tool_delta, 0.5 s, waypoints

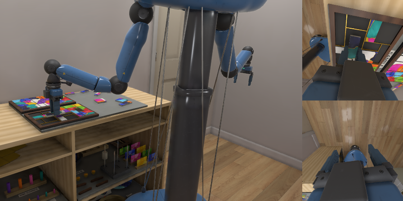R 682 401 1816, 0 100 0, 80 0 -60, 94. L -449 472 1211, 0 100 1, -67 0 74, 28. Base. Camera 532, 2 30 95, 100 -6 0

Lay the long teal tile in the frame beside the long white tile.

R500500500 L542455506500501497494 B500500500
